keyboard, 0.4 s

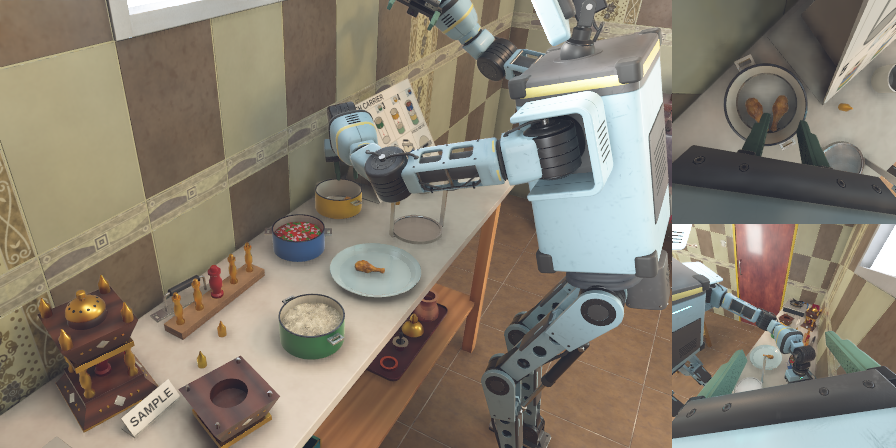R 202 300 1569, -33 26 -91, -89 -40 21, 110. L 35 723 1462, 8 96 28, 100 -8 2, 38. Base. Camera 846, 0 52 85, 100 0 0

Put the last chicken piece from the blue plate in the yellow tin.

L> d7 r54 s65 k2 q16 j1
